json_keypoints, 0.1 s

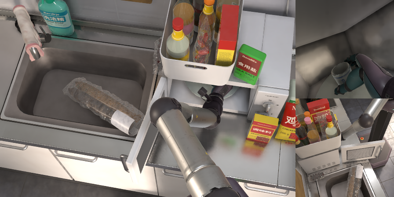R 558 -401 840, 87 -27 -42, -16 -95 27, 89, tips 15 -5 125, 21 99 126, 4 98 126, -12 99 122, -27 96 107. Camera -64 231 2476, 37 -19 -91, -56 -83 -6
{"arm": {"points": [454.2, -369.3, 890.5, 567.1, -349.6, 825.5, 549.8, -452.8, 855.1], "thumb": [15.2, -5.1, 124.7], "index": [21.2, 99.2, 125.5], "middle": [3.9, 98.3, 125.8], "ring": [-12.4, 98.6, 122.0], "little": [-27.0, 95.6, 106.7]}}

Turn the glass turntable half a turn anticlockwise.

{"arm": {"points": [433.5, -362.3, 893.6, 546.4, -342.8, 828.7, 529.1, -445.7, 858.3], "thumb": [15.1, -5.0, 124.8], "index": [21.2, 98.1, 125.5], "middle": [4.0, 98.5, 125.8], "ring": [-12.4, 99.3, 122.0], "little": [-27.8, 99.3, 104.9]}}
